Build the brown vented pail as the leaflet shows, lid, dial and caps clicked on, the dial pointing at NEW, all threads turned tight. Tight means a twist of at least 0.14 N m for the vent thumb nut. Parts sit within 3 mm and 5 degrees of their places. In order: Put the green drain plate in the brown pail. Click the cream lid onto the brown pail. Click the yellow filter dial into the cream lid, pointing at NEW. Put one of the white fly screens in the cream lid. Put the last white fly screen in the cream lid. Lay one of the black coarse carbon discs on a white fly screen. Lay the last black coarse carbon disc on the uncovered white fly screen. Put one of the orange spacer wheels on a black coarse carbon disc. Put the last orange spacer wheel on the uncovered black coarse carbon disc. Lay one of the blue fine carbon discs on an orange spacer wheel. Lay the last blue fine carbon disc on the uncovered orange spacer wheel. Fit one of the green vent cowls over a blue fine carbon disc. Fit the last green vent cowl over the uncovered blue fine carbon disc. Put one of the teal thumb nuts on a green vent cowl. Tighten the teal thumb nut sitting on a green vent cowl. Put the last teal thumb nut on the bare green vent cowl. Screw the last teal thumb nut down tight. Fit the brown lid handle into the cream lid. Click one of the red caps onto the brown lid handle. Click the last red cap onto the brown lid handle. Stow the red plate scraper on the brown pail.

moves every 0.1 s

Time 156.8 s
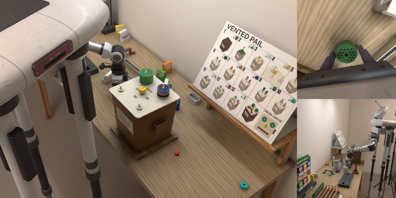C541 R464774575500600500507500600070e380684566

R500508500
R500503500
hold
hold
R500499500500500500485
hold
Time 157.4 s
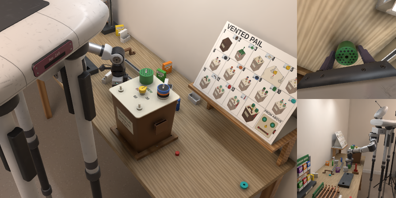C541 R464775575500600501507499600070e380685567

hold
hold
hold
hold
hold
hold
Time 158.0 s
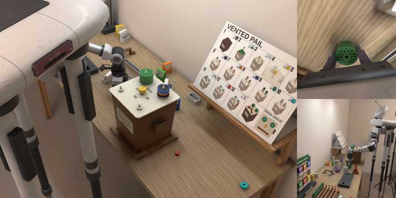C541 R464775575500600501507499600058e380685567

R500490500
R500478500e497490499
R500463500e494482498
R501451499500499500500e494475498
R504444496500498500500
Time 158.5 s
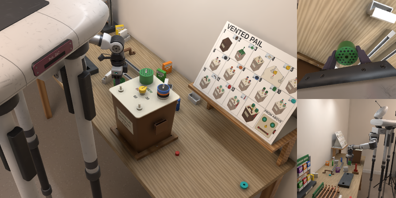C541 R464757575500600501506499600058e378677566

R507441490499497500500
R512442484499494500500
R516444478500491500500
R519445475500489500500
R519446475499488500500
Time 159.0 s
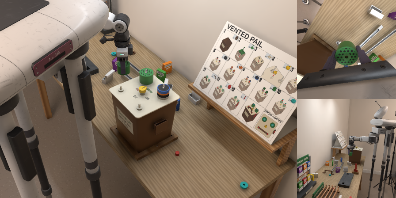C541 R472726565500600501491499600058e382661567

R519446475499487500500
R519446474499486500500
R521447472499485500500
R523450470499484500500
R528461464499482500500e539479509
